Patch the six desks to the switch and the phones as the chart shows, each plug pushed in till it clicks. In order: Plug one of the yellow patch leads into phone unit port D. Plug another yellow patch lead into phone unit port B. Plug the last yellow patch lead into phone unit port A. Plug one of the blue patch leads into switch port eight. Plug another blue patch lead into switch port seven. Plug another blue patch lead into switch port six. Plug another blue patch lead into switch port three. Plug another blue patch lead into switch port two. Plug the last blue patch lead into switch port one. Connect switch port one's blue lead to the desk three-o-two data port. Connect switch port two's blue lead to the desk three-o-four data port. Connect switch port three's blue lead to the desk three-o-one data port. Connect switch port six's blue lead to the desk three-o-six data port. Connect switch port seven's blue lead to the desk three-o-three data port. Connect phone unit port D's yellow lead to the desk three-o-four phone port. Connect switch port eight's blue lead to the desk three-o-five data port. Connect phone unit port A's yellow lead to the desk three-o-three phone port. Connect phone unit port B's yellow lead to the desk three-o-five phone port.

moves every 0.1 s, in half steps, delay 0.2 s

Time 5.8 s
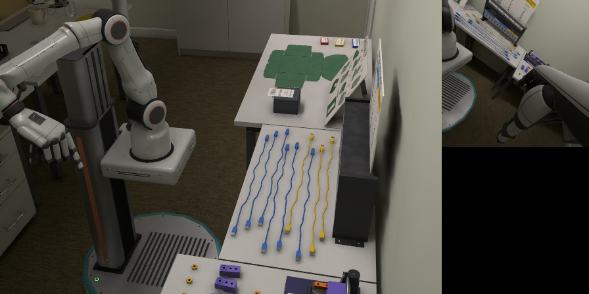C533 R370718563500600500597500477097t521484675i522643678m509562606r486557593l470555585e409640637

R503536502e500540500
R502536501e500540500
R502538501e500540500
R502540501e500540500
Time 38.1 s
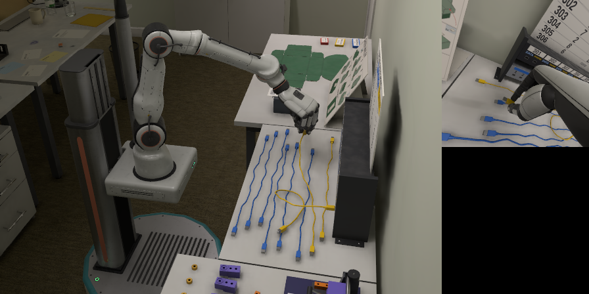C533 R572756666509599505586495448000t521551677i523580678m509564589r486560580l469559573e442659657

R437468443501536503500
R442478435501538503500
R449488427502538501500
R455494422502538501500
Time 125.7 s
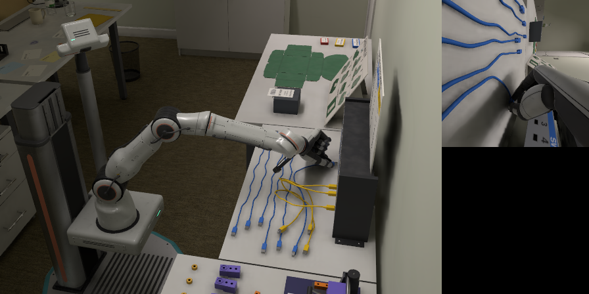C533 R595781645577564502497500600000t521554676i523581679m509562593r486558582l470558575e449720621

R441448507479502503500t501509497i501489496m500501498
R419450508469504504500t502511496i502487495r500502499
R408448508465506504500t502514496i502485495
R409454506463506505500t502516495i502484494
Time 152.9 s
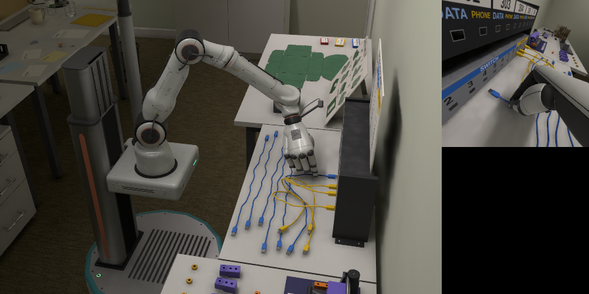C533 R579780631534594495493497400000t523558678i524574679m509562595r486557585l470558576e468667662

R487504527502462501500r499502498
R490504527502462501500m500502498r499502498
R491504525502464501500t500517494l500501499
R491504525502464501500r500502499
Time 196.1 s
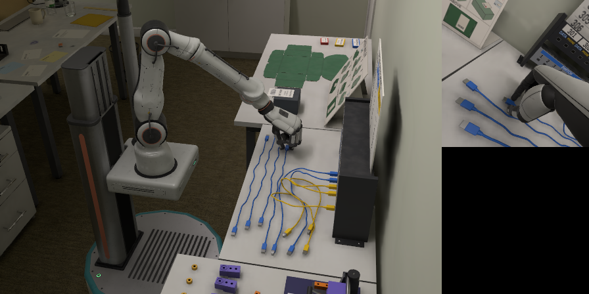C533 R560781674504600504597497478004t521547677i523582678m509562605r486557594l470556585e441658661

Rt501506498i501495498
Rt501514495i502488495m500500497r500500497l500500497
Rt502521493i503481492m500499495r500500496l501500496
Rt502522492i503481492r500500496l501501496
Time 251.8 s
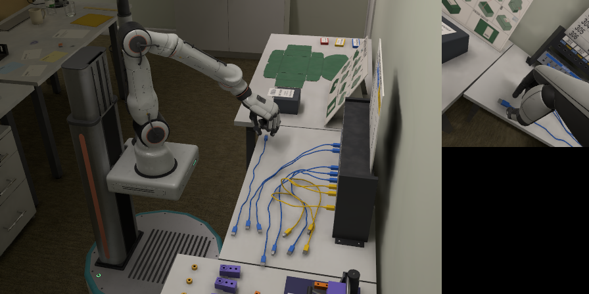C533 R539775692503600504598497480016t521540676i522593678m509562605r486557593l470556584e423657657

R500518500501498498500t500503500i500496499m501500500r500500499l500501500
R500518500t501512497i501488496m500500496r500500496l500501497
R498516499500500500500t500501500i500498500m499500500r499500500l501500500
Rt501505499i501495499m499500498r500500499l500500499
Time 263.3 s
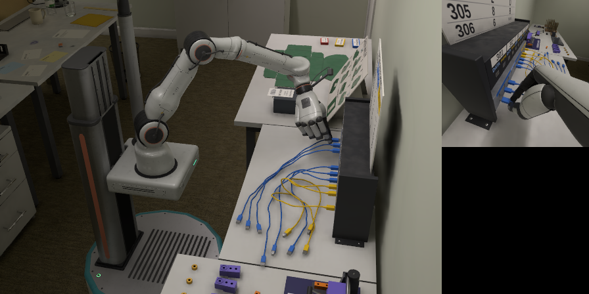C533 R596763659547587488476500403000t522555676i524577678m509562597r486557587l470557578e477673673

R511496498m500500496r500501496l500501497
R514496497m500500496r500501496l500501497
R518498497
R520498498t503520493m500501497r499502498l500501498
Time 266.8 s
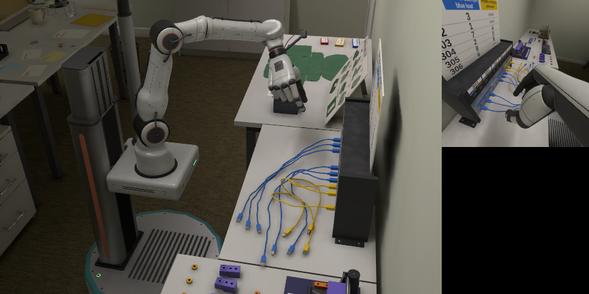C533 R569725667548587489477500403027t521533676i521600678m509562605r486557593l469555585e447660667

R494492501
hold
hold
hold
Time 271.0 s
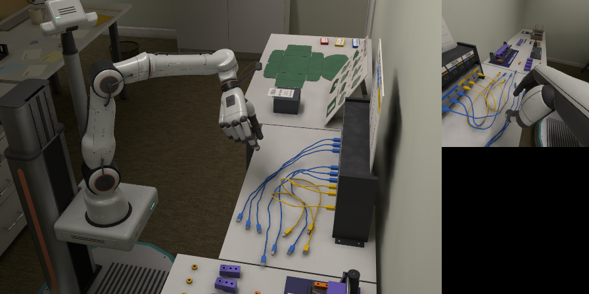C533 R526735614547587488476500403027t521533676i521600678m509562605r486557593l469555585e405673613

R499538497e500540500
R498538499e500540500
R498530499e498542499
R498516499e498532499
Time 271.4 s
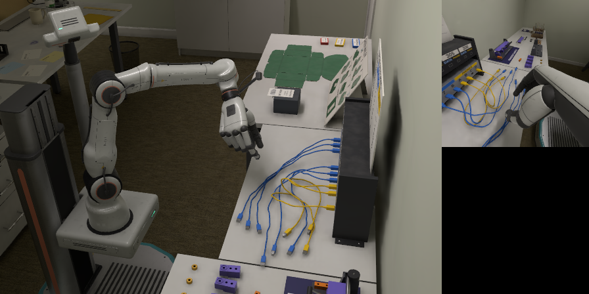C533 R526744614547587488476500403027t521533676i521600678m509562605r486557593l469555585e405682613

hold
hold
hold
hold
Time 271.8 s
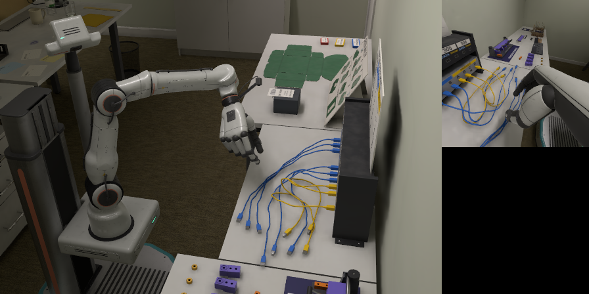C533 R526749614547587488476500403027t521533676i521600678m509562605r486557593l469555585e405689613

hold
R496498495497496505500
R495498490495490511500
R492498486491484518500
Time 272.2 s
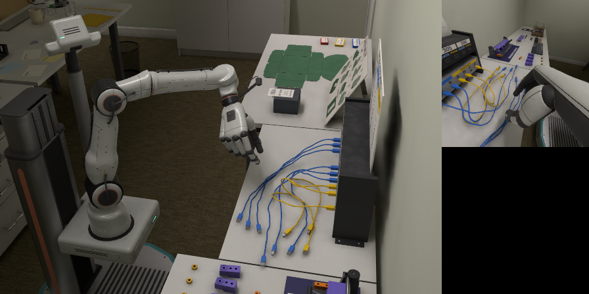C533 R526749614547588488477500403027t521533676i521600678m509562605r486557593l469555585e405688613

R489496484489480521500
R490496482488478523500
R490496482487476525500
R490500482487476525500
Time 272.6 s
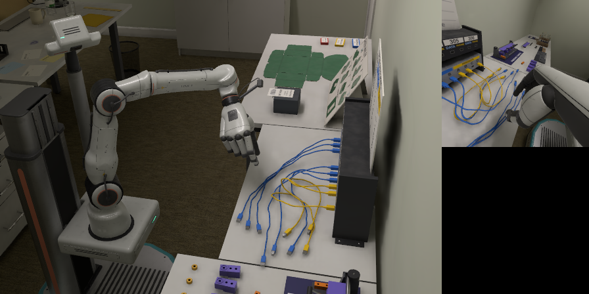C533 R524749611536593487490490401027t521533676i521600678m509562605r486557593l469555585e404688613

R488500481487478525500
R488500481487478525500
R488500481487478525500
R488500481485478524500
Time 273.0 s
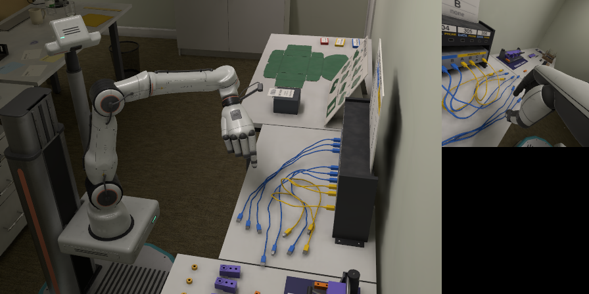C533 R521749607520597483510480402027t521533676i521600678m509562605r486557593l469555585e404688612

R488502481486478522500
R487504480488478523500
R485504479487478525500
R485504479487478525500
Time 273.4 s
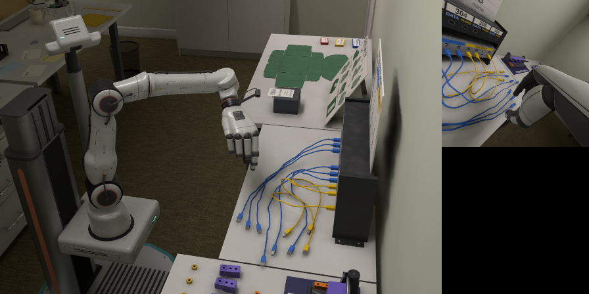C533 R518749603505597475531474408027t521533676i521600678m509562605r486557593l469555585e403688611

R485504479487478525500
R485506479487476525500
R485506479488476523500
R485506479488478523500
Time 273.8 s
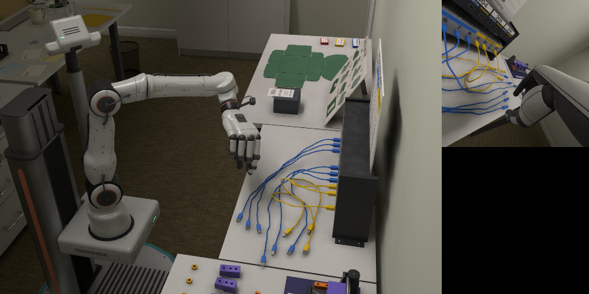C533 R514750598492593465551474418027t521533676i521600678m509562605r486557593l469555585e401688610

R484506480488478523500
R484508480487478525500
R484506480487478525500
R485508479487478525500
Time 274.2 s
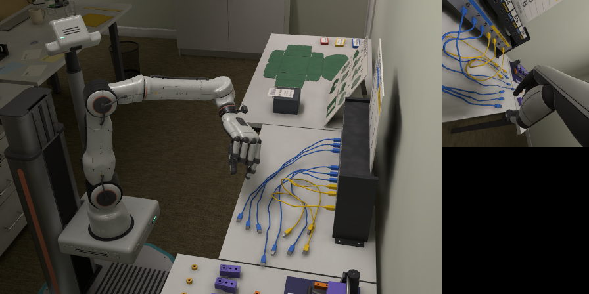C533 R510752593482587454569478431027t521533676i521600678m509562605r486557593l469555585e399687609

R485512479488476523500
R490524479488476523500
R498540477488478523500
R508562477488480523500
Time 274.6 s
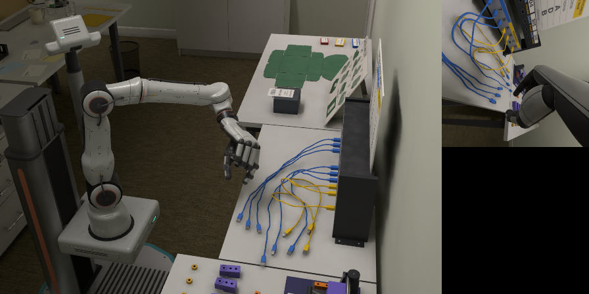C533 R507754588475577441584486447027t521533676i521600678m509562605r486557593l469555585e396687608

R513578475488480523500
R516570479492484516500
R511554486495488508500
R506526494498494503500
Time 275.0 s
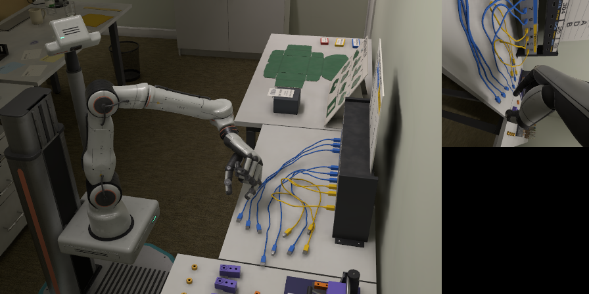C533 R509767582472566430592498461027t521533676i521600678m509562605r486557593l469555585e400687609

hold
hold
hold
hold
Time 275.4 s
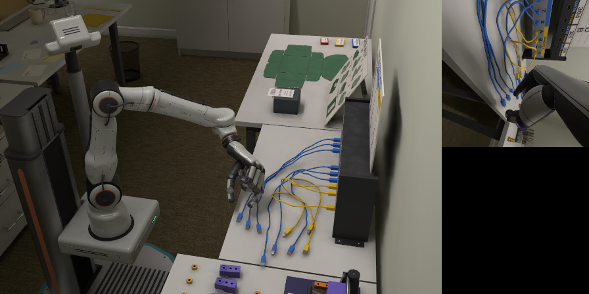C533 R511772581472564428593501464027t521533676i521600678m509562605r486557593l469555585e404688610

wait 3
R499504494t500506500i500495500
R499508487500498500500t500511500i500490500
R499510483t500503500i500497500
R499510483501498498500t501509498i501492498m500500497r500501497l501501497
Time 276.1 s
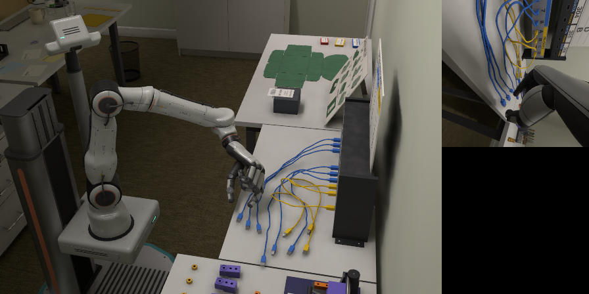C533 R511773581473564428593500464025t521534676i521599678m509561605r486557593l469555585e404688610

R498512485t500502500i500497500m500500501r500500501l501500500
R497514486r500500501
R498514489498498499500t499500501i499499501
R498516492t500504499i500496499m499501500r500500499l500501500
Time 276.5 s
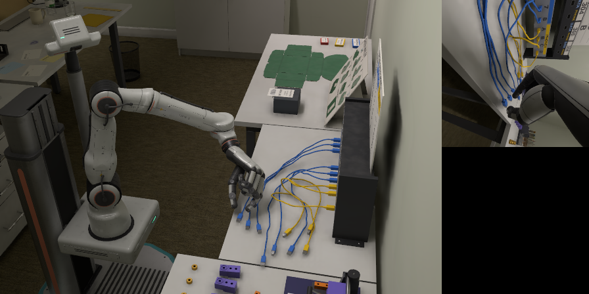C533 R511776577474565428594500466011t522544675i522590677m509561603r486557592l470556583e403688609

R497516493t501512497i502488497m500500496r500500496l500501497
R498518496t500502500i500497500m500501500r500500501l500501500
R498516499t501506499i501494499m500500498r500500498l501500498
R498514499t500493502i499507502m500500502r500500502l501500502
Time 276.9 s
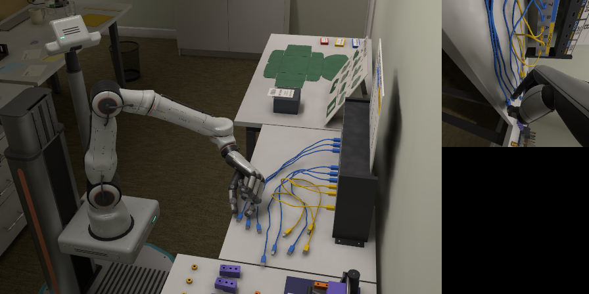C533 R510779575474564428594500466005t522547675i522586677m509562604r486557592l470556584e404688609

R498508499
R498506499t500493502i499507502r500500502
Rt500495501i498507501
Rt501496501i499508502
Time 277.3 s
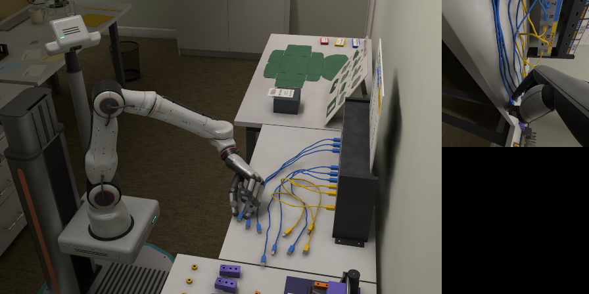C533 R510782575475564427594499466005t521547676i522584677m509562605r486557593l470556584e405688610

hold
R497502498i499507501
R498500496t502503500i500501501
Rt501507500i500495500
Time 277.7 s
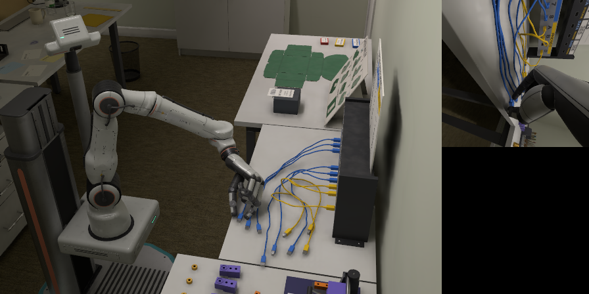C533 R510782575475564427594499466011t520543677i522587678m509562605r486557594l470556585e405688610

Ri501494500
Rt501507500i501492500
Rt501506500i501493500
Rt500506499i501492499
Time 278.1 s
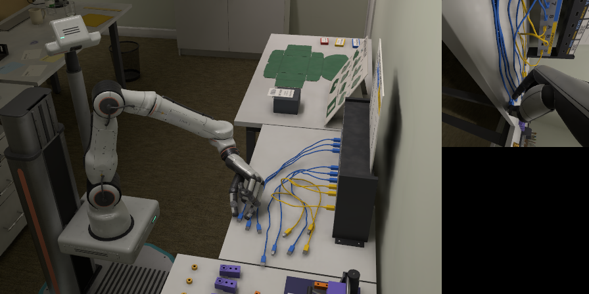C533 R510781575475564427594499466006t521548677i522587679m509562605r486557594l470556585e405688610

Rt500501499i501492499
Rt501508497i502489496m500500499r500500499l500500499
R497502501502500501500t502515495i503482494m500500496r500500496l500500496
Rt502522493i504478491m500499495l501500496
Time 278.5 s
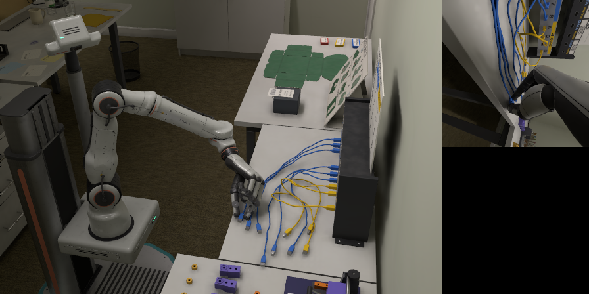C533 R511781575475564427594499467000t521551677i522584680m509562605r486557594l470556585e405688609

Rm500500495r500500496l501501496
Ri504478492m500500495r500500496l501501496
Rm500500496r500500496
Rm500500496r500501496l500501497
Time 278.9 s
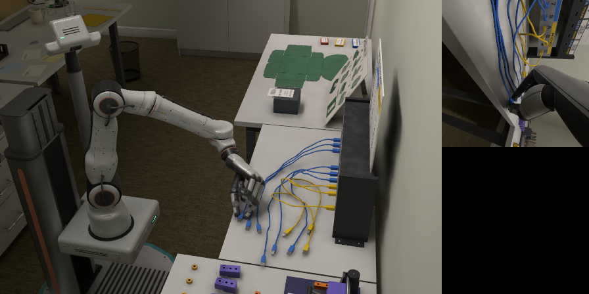C533 R511781575475564428594499467000t521553676i522582679m509561600r486557590l470556581e405688609

Rm500500496r500501496l500501497
R497500498
R498490499t503520493m500500496r499501496l500501497
R497476501502498501500
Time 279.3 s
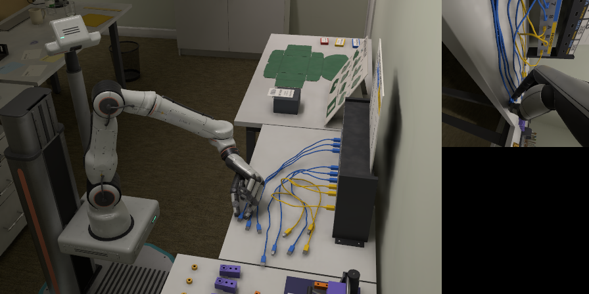C533 R510781575475564428594499467000t521553676i523582679m509562595r486558584l470558576e405688609

R498462511503490499500t502514496i502484495m500501496r499501497l500501497
R498456522506482499500t501508498i501489497r500502498l500501498
R497460531507474500500t501510497i501488496m500502498
R497468538508468498500t502513496i502486495r500502499
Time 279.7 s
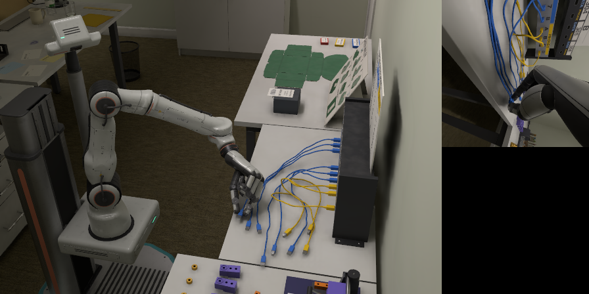C533 R510777576477565427595500470000t521553676i523582679m510562591r486558581l469559573e401688609

R497472543510464499500t502515495i503484494
R498470544510462499500t502517494i503482494
R502468549510462499500t502519494i503481493
R505466555509462501500t503521493i504479492
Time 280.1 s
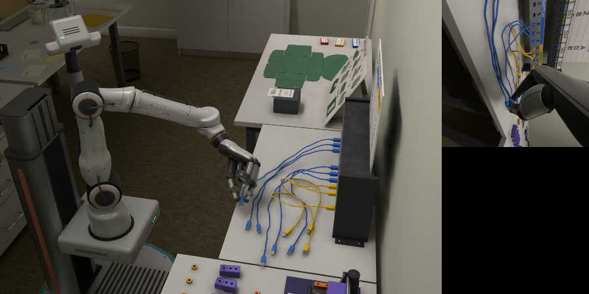C533 R511770584494569427600501492000t521552677i522581679m510564589r486560579l469560572e388687605

R509462560507462500500
R513462562507462500500
R515460566506462502500
R518456573506462502500
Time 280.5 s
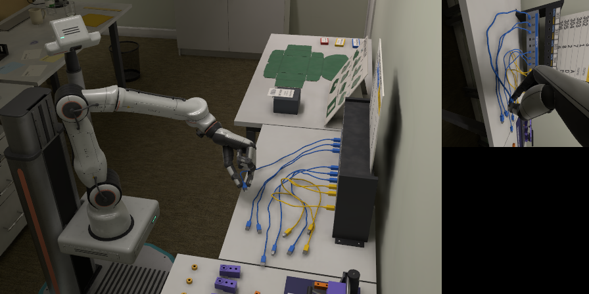C533 R513763597514572432598501521000t522552676i524581679m510564589r486560579l469560572e377687602

R521454575506462502500
R523454576506462502500
R521456575506462502500
R521456575506462502500
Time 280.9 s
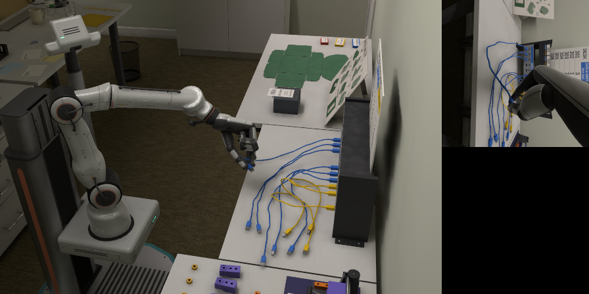C533 R518754613531574440588501548000t522552676i524581679m510564589r486560579l469560572e373688601

R524456574506460502500
R531456574506460502500
R542458569504460500500
R555464559503462499500
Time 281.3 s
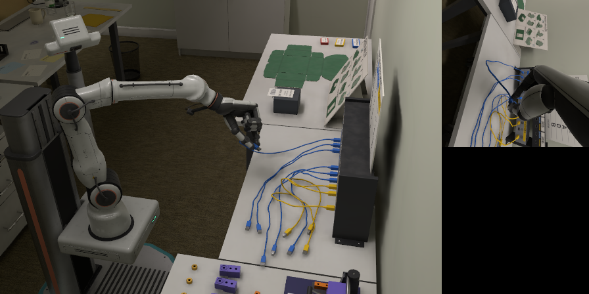C533 R524745630546576453571501571000t522552676i524581679m510564589r486560579l469560572e376688601

R575474545502464494500
R593482533501466491500
R605492517499470490500
R610500501499476487500t504520493i502479492
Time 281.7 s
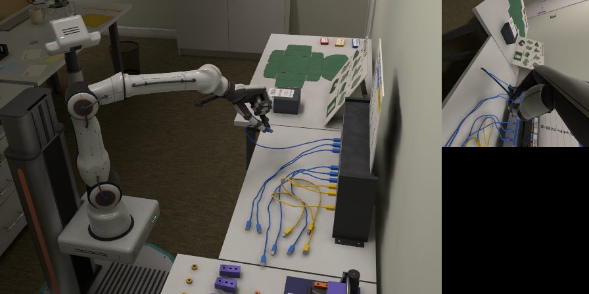C533 R536737644557575467549501587000t522552676i524581679m510564589r486560579l469560572e388687605

R609506493498480485500
R605504491498482485500
R585504493499484487500
R559504493499488490500
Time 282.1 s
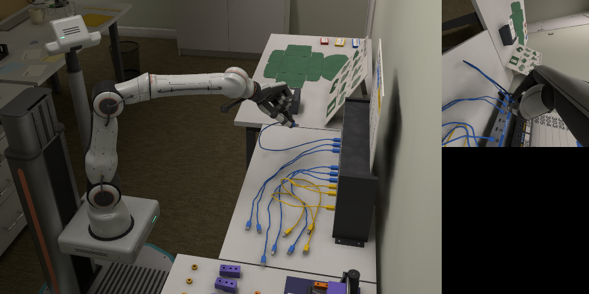C533 R560736647568570477532500595000t522552676i523581679m510564589r486560579l469560572e408689609

R529500495500494493500
hold
R498496499t503517495i502482494
Rt502511497i501488496r499501500
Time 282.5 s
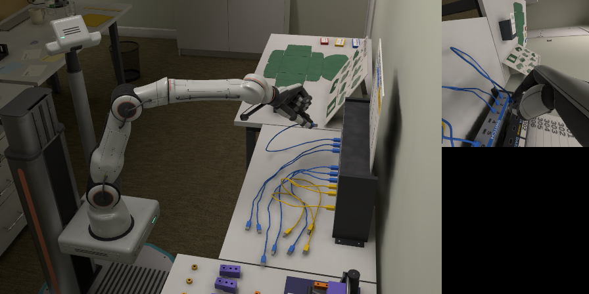C533 R574737646574565482523500597000t522552676i523581679m510564589r486560579l469560572e420692610

Rt502510497i501490497
hold
hold
hold
